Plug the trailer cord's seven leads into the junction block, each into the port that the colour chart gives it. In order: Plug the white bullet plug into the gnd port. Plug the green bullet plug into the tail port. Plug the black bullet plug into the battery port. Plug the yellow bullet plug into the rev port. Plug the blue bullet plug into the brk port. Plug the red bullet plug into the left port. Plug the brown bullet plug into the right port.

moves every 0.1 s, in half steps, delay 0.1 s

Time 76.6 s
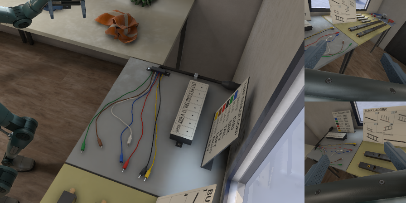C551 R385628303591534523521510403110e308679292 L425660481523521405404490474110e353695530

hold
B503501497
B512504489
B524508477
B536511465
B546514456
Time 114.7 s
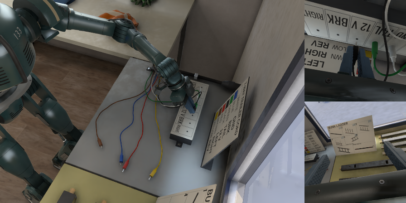C551 R395628280592534483478510403110e320679303 L549716411553583479536501593011e477677484

L500506500
L500504500
L498506500
L498510500
L500512502502500500500
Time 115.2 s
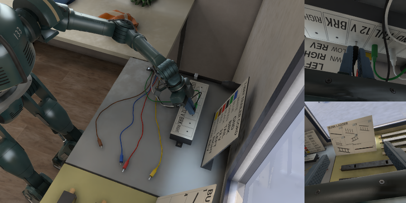C551 R395628280592534483478510403110e320679303 L549717411553583479536501593011e477678484

L498510502
hold
hold
L498504502
L498506502
L498510502
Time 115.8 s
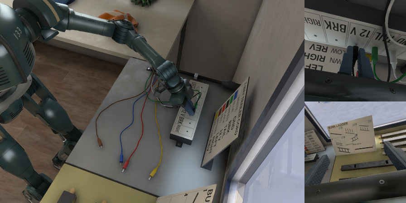C551 R395628280592534483478510403110e320679303 L549719411553582480536500593011e477678484

L498518502502500504500
L498526504
L496534504504500506500
L496536506
L494542506
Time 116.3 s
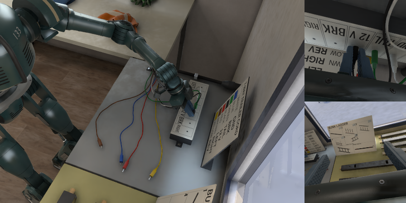C551 R394627280592534483478510403110e320679303 L549721411553582479536500593011e477679483

L494546506506500508500
L494550506
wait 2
L496538506505500510500
L498526504504500508500
L498514502504500506500
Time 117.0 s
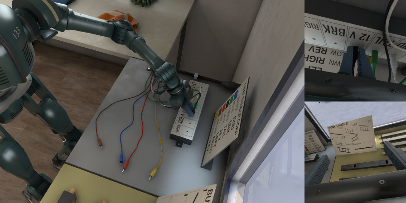C551 R394628280592534483478510403110e320679303 L549721411554582479536500593011e476679484

L500506500502500504500
L500500500
L500496500500500500500
hold
hold
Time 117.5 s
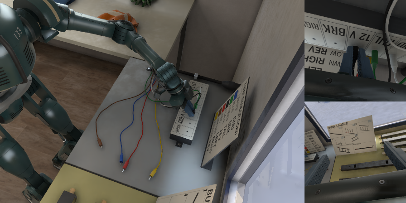C551 R395628280592534483478510403110e320679303 L549721411553582480536500593011e477679484

L500500500
L500504500500500502514
hold
hold
hold
hold
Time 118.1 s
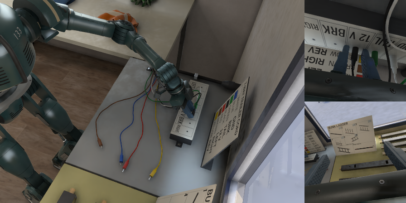C551 R395627280592534483478510403110e320679303 L549721411552583479536501593025e477679484

hold
L494490504
L488478505
L480456507500496504500
L471442508497490510500
L466438502491480523500e506484496
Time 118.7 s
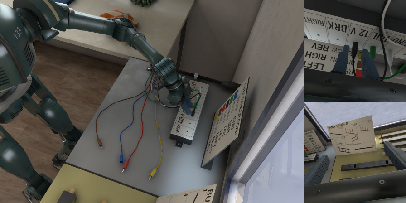C551 R395628280592534483478510403110e320679303 L545715412551584480534502594025e477677486

L462446496486470537500
L463456488485466543500
L463462480485464545500
L462474470483464545500
L462484462483464545500
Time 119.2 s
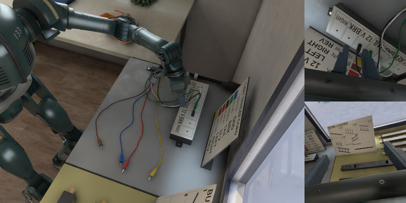C551 R395628280592534483478510403110e320679303 L537703410529594480506519598025e479672480

L465494452485466543500
L463500444485466543500
L462508434483464543500
L464518426483464545500
L465528418483464545500
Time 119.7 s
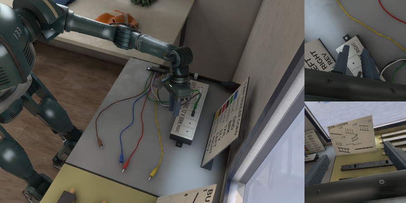C551 R395628280592534482478510403110e320679303 L526701394495595468461528588025e481672467

L465534414485464543500
L465540412485466543500
L469544412483466543500
L471550416483464543500
L473552422484464541500
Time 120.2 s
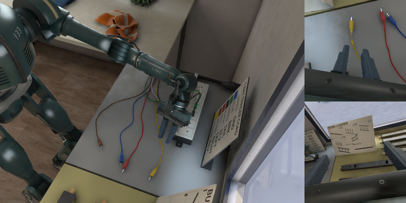C551 R395628280592534482478510403110e320679303 L517712371471581449426515566025e477675449

L478552437486470535500
L483548451490476527500
L488538467495486516500
L491526479
L496512492
